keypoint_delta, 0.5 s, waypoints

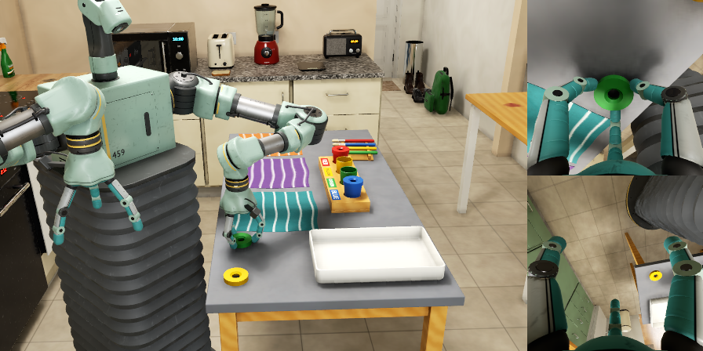R -334 488 900, 0 100 0, 67 0 74, 142, tips 0 -82 147, 71 41 147, -71 41 147. L -83 722 1215, 0 100 0, -49 0 -87, 52, tips 0 32 146, 30 -19 146, -31 -17 146. Base. Camera 739, -1 41 91, 100 3 0

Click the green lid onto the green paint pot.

R500500500500500499500500499 L504431502507500514493499489t500476490i471520486m529516487 B500500500
